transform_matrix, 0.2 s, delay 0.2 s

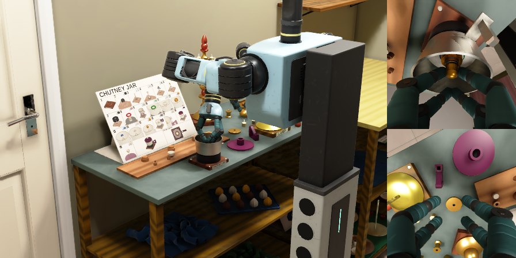R 452 -281 130, 0 0 -100, 38 92 0, 30, tips 18 -23 131, 19 23 131, -19 23 131, -19 -23 132. L 375 14 95, -23 44 -87, -88 -47 0, 12, tips 18 15 130, 19 -14 130, -19 -4 131, -19 6 131. Base. Camera -919 1446 887, 64 -67 -36, -73 -69 -1
right matrix: -0.924 0.381 0.000 0.452 0.381 0.924 0.004 -0.281 0.002 0.004 -1.000 0.130; gripper: 0.030; thumb: 0.018 -0.023 0.131; index: 0.019 0.023 0.131; middle: -0.019 0.023 0.131; ring: -0.019 -0.023 0.132
left matrix: 0.414 -0.881 -0.230 0.375 -0.765 -0.474 0.435 0.014 -0.492 -0.004 -0.870 0.095; gripper: 0.012; thumb: 0.018 0.015 0.130; index: 0.019 -0.014 0.130; middle: -0.019 -0.004 0.131; ring: -0.019 0.006 0.131
base: 0.000 0.000 0.000

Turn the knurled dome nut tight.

right matrix: -0.924 0.381 0.000 0.452 0.381 0.924 0.004 -0.281 0.001 0.004 -1.000 0.130; ring: -0.019 -0.023 0.131
left matrix: -0.533 -0.788 0.309 0.390 -0.682 0.616 0.395 0.012 -0.501 0.000 -0.865 0.095; gripper: 0.000; thumb: 0.018 0.005 0.126; index: 0.019 0.003 0.122; middle: -0.019 0.015 0.120; ring: -0.019 -0.012 0.120
